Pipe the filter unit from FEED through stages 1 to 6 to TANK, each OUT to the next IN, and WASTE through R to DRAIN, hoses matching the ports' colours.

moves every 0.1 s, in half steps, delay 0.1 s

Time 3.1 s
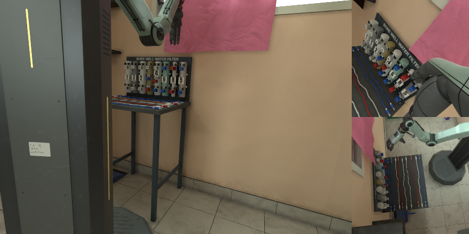C511 R492442560500600500500500600115t519487648i527625649m505626650r484626645e471452484

hold
Rm500498500
Ri497500500m500477498r500488501
Ri495500500m501448482r500451492
Ri493500499m502436455r502430465
Rm502455450r503441438
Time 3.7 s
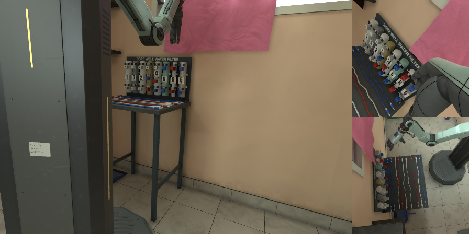C511 R492442560500600500500500600091t519487648i522623649m506572629r483575635e471452484

Rm502481465r503473446
Rr501495471
Rm500498492r500500491
Ri500501500m500500494
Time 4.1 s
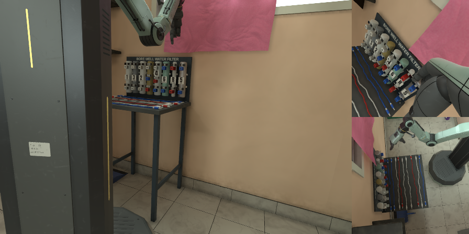C511 R492442560500600500500500600080t520487647i520621650m508552593r486548581e471452484

R496494498502492496500t500503501i500497500m500500496r500500499
R490486494508480491500t500507501i500493500
R482476492515470487500t500510501i500491500
R478468490521460481500t500511500i500491500
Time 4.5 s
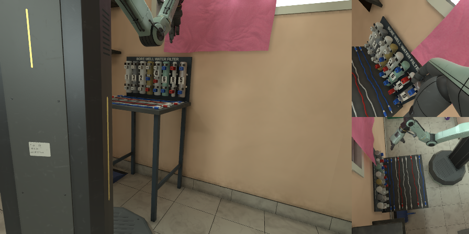C511 R490439559506600507486494599070t520494649i520613650m508553590r486548580e471453483

R474464487523456475500t500510500i500490500
R473466485523456475500t500510500i500490500
R471466486523456475500t500510500i500489500
R470466485524458474500t500511500i500489500
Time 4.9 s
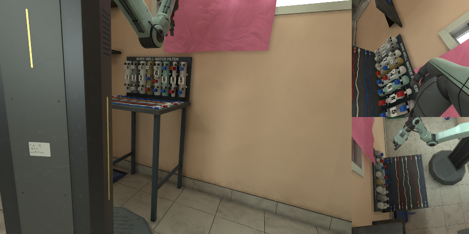C511 R485431557519594528452484586050t520507649i520601650m508552590r486548580e471455481

R471464482523458473500t500511500i500489500
R470464480525460472500t500510500i500490500
R467466480525460472500t500510500i500490500
R466466478527460471500t500510500i501489500
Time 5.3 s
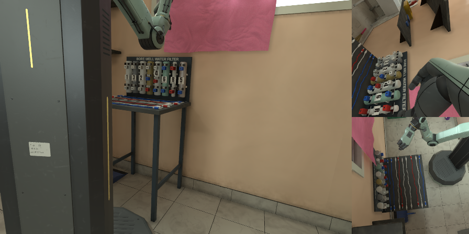C511 R478422554527581553425483564031t520520649i520587650m508552589r486548580e471457479

R466466478527462471500t500510500i501489500
R463466475526464469500t500510500i501489500
R462466474528464468500t500510500i500495500
R461468472529464470500t500511500i500495500
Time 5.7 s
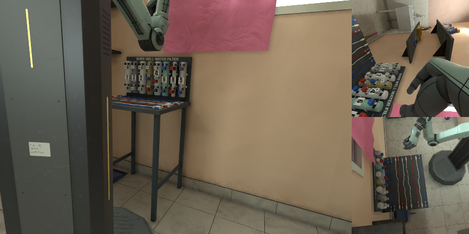C511 R470414550526560576407493537012t520532649i521575650m508552589r486548580e471459477

R472478479522474478500t500506498i501492498r500500499
R488490491t502522492i504474490m500500497r500501497
Rt500501500i500501500m500500501r500501500
Rt500503500i500499500m500500501r500500501
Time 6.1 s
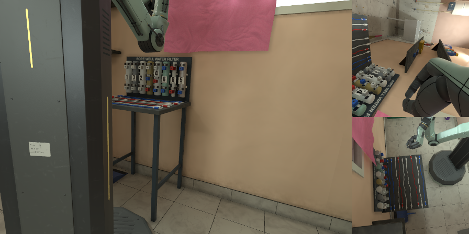C511 R466410547522550584403500526000t520545646i523561646m508552588r486549578e471460476

R500500500500500500500t499491503i498511504m500500499r500499500
R502504499t500497502i499506502m500500501r500500501
R502512499t501507499i501496499m500500499r501500500e500512500
R500524500t500501500i500502500m500500501r500500501e502524503
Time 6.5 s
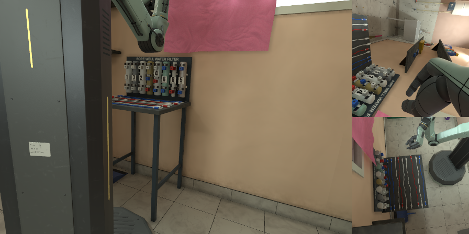C511 R466411547522550584403500526000t520542648i522569650m508552589r487548579e471461475

R498536501e502536503
R499546503e497544499
R500554500e496550493
R499552498e496550493
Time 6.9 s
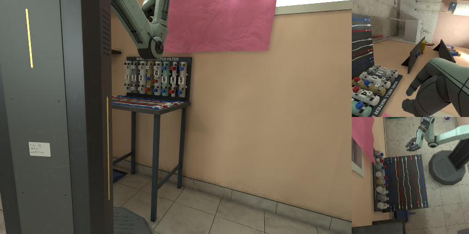C511 R466421548522550584403500526002t520541648i522572650m508553589r487548580e471471475

R500546500e499544498
R500540500e501540502
R500540500e501538502
R500540500e501538502
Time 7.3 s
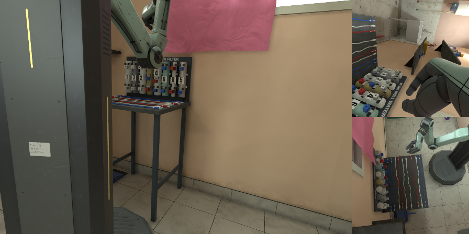C511 R466431547522550584403500526002t520541648i522572650m508553589r487548580e471481474

R500540500e501540502
R500542500e500542500
R500542500e501540502
R500542500e501542502
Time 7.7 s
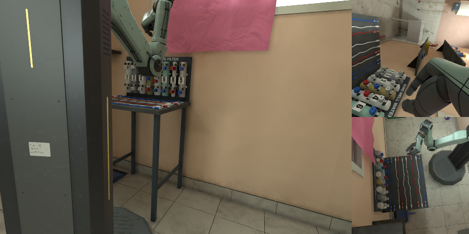C511 R466440547522550584403500526002t520541648i522572650m508553589r487548580e471490475

R500542500e501542502
R500542500e501542502
R500536500e503536505
R500524500e504526507
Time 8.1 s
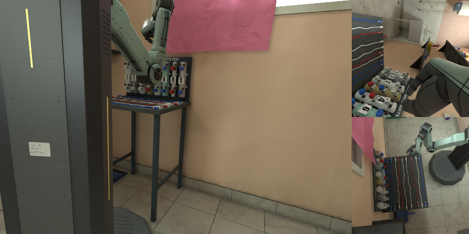C511 R466449548522550584403500526002t520541648i522572650m508553589r487548580e471499475

R500512500e503512505
hold
hold
hold
B500500502
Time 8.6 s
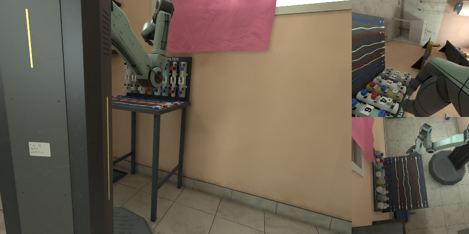C511 R466451548522550584403500526002t520541648i522572650m508553589r487548580e472501476

B500500508
B500500515
B500500522
R497500499 B500500529
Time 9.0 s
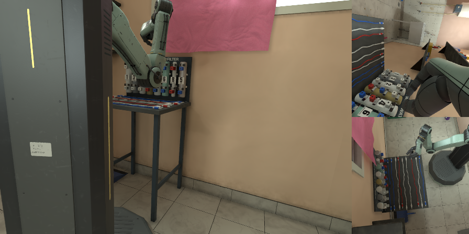C511 R462451549520550584403500523002t520541648i522572650m508553589r487548580e468501477

B500500536
B500500541
R498500501 B500500546
B500500551
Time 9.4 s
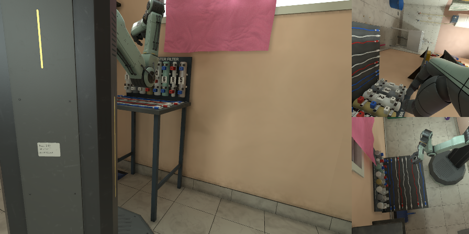C511 R444451551510550586401500512002t520541648i522572650m508553589r487548580e457501481

B500500556
B500500560
R499500498 B500500563
B500500565
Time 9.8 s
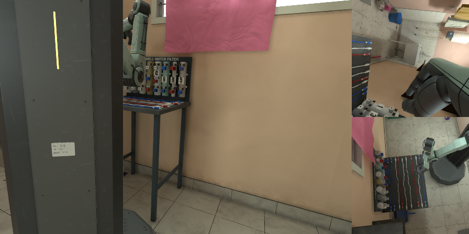C511 R416451551495550587400500494002t520541648i522572650m508553589r487548580e441501485

B500500567
B500500567
B500500567
B500500567
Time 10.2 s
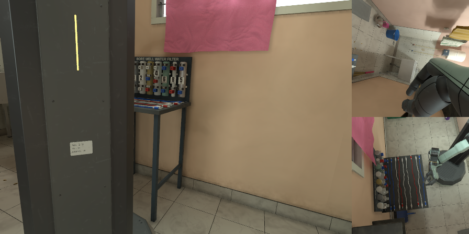C511 R383451545477550584403500474002t520541648i522572650m508553589r487548580e422501485

B500500566
B500500564
B500500561
R500500500 B500500558
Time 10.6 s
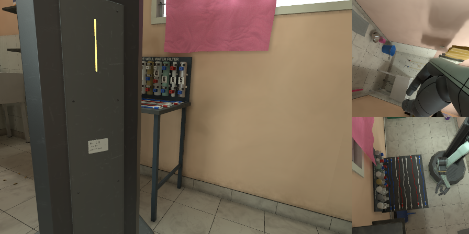C511 R354451533461550578410500455002t520541648i522572650m508553589r487548580e404501482

B500500553
B500500548
B500500543
B500500538
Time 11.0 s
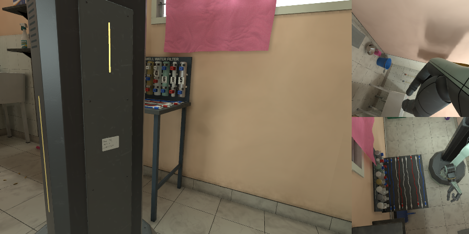C511 R333451519449550570419500442002t520541648i522572650m508553589r487548580e390501477

B500500532
B500500525
R501500502 B500500518
R504500502 B500500511
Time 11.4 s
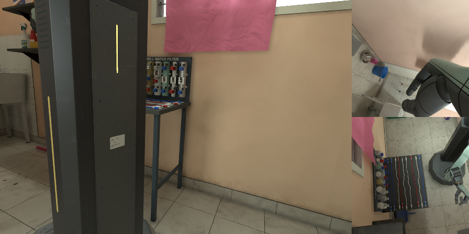C511 R322451510443550566424500435002t520541648i522572650m508553589r487548580e384501474

hold
B506500501
B516500500
B528500500
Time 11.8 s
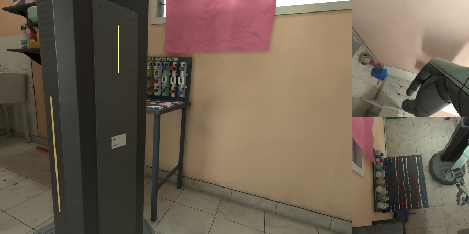C511 R320450509442549565425500434002t520541648i522572650m508553589r487548580e381501475

B537500500
B546500500
B552500500
B555500501
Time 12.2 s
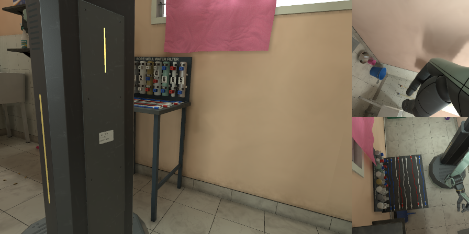C511 R305451519442550565425500434002t520541648i522572650m508553589r487548580e365501486

B556500501
B556500501
B552500500
B546500500
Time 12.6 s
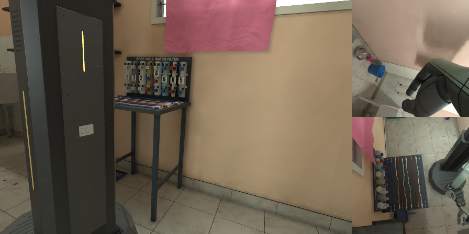C511 R283451532442550565425500433002t520541648i522572650m508553589r487548580e344501499

B538500500
B528500501
B517500501
B507500500
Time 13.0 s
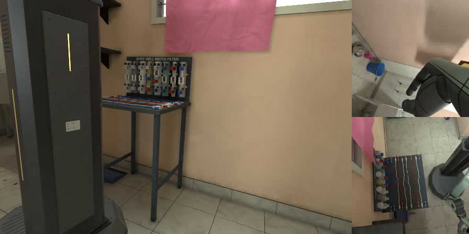C511 R270451541442550564426500433002t520541648i522572650m508553589r487548580e333501506

B501500496
B499500491
B499500485
B500500479
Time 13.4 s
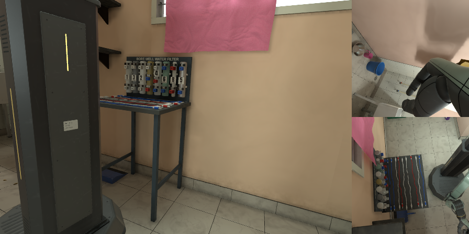C511 R272451542443550566424500435002t520541648i522572650m508553589r487548580e335501507

R501500502 B500500473
B500500467
B500500462
B500500458
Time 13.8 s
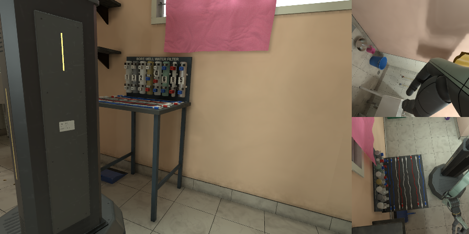C511 R283451552449550570419500441002t520541648i522572650m508553589r487548580e343501511

B500500454
B500500449
B500500445
R503500501 B500500442
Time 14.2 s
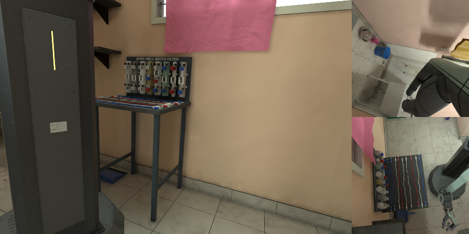C511 R303451565460550577411500454002t520541648i522572650m508553589r487548580e357501516

B500500439
B500500436
B500500434
B500500433
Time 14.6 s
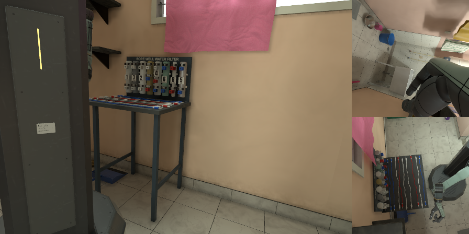C511 R331451577475550583404500472002t520541648i522572650m508553589r487548580e375501518

B500500432
B500500431
B500500431
B500500431
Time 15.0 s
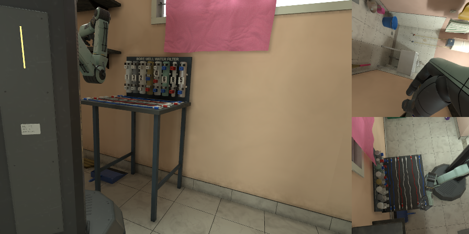C511 R363451584493550586400500492002t520541648i522572650m508553589r487548580e395501517

B500500433
B500500434
B500500436
B500500438
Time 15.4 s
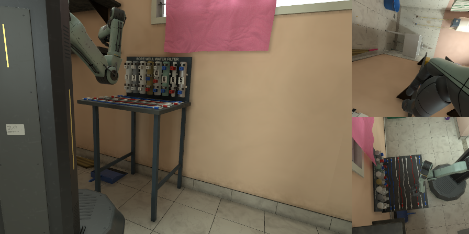C511 R396451584511550586401500513002t520541648i522572650m508553589r487548580e413501512

B500500441
B500500444
B500500448
R498500501 B500500452
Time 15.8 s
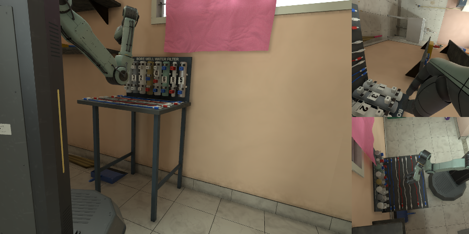C511 R424451578526550583405500530002t520541648i522572650m508553589r487548580e427501505

B500500457
B500500462
B500500467
B500500472
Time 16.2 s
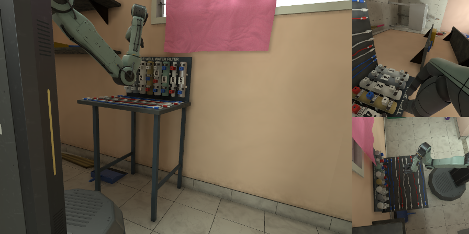C511 R443451571536550579409500542002t520541648i522572650m508553589r487548580e436501499

B500500478
R498500501 B500500484
R497500502 B500500489
hold
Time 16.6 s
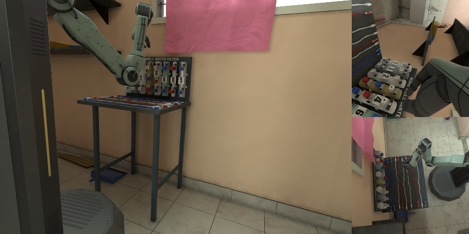C511 R452451567541550576412500548002t520541648i522572650m508553589r487548580e440501496

hold
hold
R487514510496506514500 B500500500
R473530520493510527500
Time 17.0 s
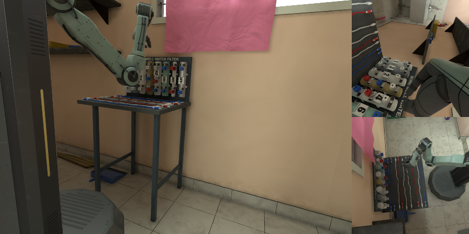C511 R452451567541551576413499549002t520541648i522572650m508553589r487548580e439502496

R460544530491516540500
R453554534489520548500
R449558536485520550500
R449560539483522551500
